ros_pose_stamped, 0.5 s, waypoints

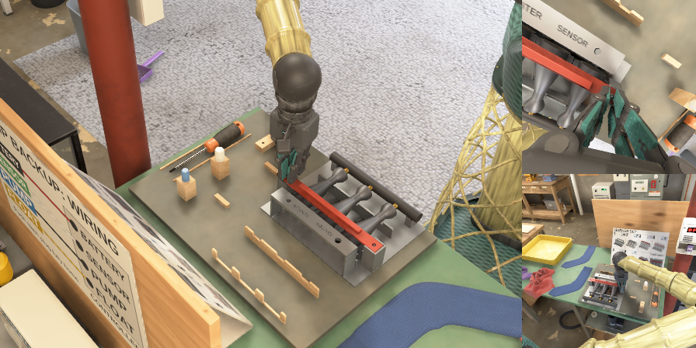R 606 -410 97, -1 0 -100, -2 -100 0, 9. Camera 1481 71 1108, -59 -37 -72, -54 84 1
pose: {position: {x: 0.6060, y: -0.4096, z: 0.0973}, orientation: {x: 1.000, y: -0.010, z: -0.004, w: 0.001}}
gripper: {position: 0.0095}

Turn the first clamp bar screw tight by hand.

pose: {position: {x: 0.6116, y: -0.4020, z: 0.0965}, orientation: {x: 0.892, y: -0.453, z: -0.006, w: 0.005}}
gripper: {position: 0.0000}
